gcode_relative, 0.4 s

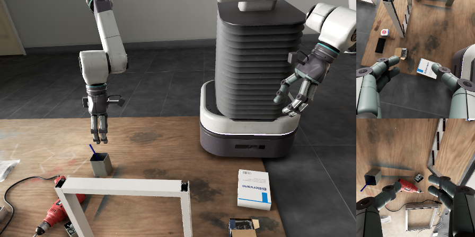R 546 -544 396, 14 -7 -99, 97 22 12, 49, tips 0 -35 145, 12 31 146, -12 31 146. L 530 21 493, 11 -51 -85, -99 -15 -4, 60, tips 0 39 145, 12 -38 146, -12 -38 146. Camera 1153 -199 838, -84 -12 -53, -10 99 -7

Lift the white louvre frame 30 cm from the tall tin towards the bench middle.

T1 G91 G1 X94.1 Y33.4 Z14.3 A14.8 B2.4 C-6.3 S59.7
T1 M100 (thumb) 0.0 0.3 0.3
T1 M100 (index) 0.0 0.5 0.2
T1 M100 (middle) 0.0 0.5 0.2
T2 G91 G1 X0.0 Y0.0 Z0.0 A0.0 B0.0 C0.0 S59.9
